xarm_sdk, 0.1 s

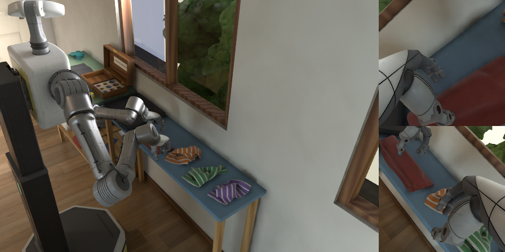R 414 -291 102, 3 2 -100, 93 37 3, 34, tips 15 26 134, 26 75 136, 7 76 135, -11 44 71. L 540 -56 50, 0 1 -100, -100 -1 0, 69, tips 12 -8 134, 26 -93 135, 7 -93 135, -11 -44 72. Base. Camera -284 -1373 1137, 52 65 -56, 79 -61 3
right.set_servo_cartesian([413.8, -290.6, 101.9, 178.2, -0.4, 111.9])
right.set_gripper_position(275)
right.move_thumb(14.5, 25.7, 133.8)
right.move_index(25.7, 75.4, 135.5)
right.move_middle(7.0, 75.6, 135.0)
right.move_ring(-10.8, 43.8, 71.2)
left.set_servo_cartesian([540.3, -56.0, 50.1, -179.8, 0.3, -89.5])
left.set_gripper_position(562)
left.move_thumb(11.7, -8.4, 134.0)
left.move_index(25.9, -93.2, 135.4)
left.move_middle(7.0, -93.2, 135.0)
left.move_ring(-10.7, -43.5, 71.6)
base.move(0.0, 0.0, 0.0)

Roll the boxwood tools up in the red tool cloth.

right.set_servo_cartesian([413.8, -292.6, 101.9, 178.3, -0.4, 111.9])
right.move_thumb(14.3, 25.1, 133.8)
right.move_index(25.5, 75.8, 135.4)
right.move_middle(6.9, 75.1, 135.4)
right.move_ring(-10.8, 43.9, 71.2)
left.set_servo_cartesian([540.1, -56.0, 41.2, -179.7, 0.3, -89.5])
left.set_gripper_position(563)
left.move_thumb(11.3, -8.6, 133.9)
left.move_index(25.9, -93.4, 135.4)
left.move_middle(7.0, -93.4, 135.1)
left.move_ring(-10.7, -43.8, 71.5)
